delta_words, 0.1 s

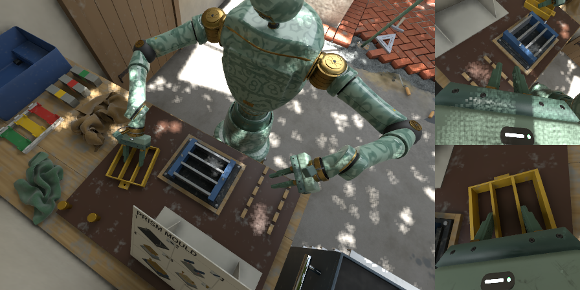R -324 778 283, -19 71 -68, -96 0 27, 56. L 203 622 164, -73 68 -6, -8 1 100, 24. Base. Camera 815, 3 91 42, 100 -3 0

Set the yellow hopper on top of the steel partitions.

R up 20 ccw 1 close 10 L right 0 B500500500
